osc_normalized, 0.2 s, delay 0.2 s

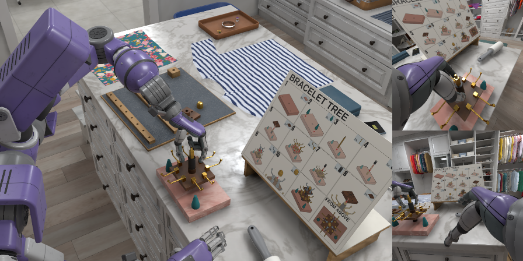R 474 -220 1041, 20 74 -64, 91 11 41, 96, tips 15 -12 123, 21 106 124, 4 106 125, -13 107 122. L 508 76 1034, -7 -37 -93, -98 18 1, 23, tips 15 -20 125, 15 -73 125, 6 -44 74, -10 -40 66. Base. Camera 388 -826 1904, 11 76 -64, 99 -15 0

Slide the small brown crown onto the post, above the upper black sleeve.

[0.000, 0.000, 0.000, 0.000, 0.000, 0.000, -1.00, 0.000, 0.000, 0.000, 0.000, 0.000, 0.000, 0.000, 0.000, 0.000, 0.000, 0.000, 0.000, 0.020, 0.157, 0.034, 0.027, -0.004, -0.020, 0.51, 0.000, 0.000, 0.000, 0.000, 0.000, 0.000, 0.000, 0.000, 0.000, 0.000, 0.000, 0.000, 0.000, 0.000, 0.000]
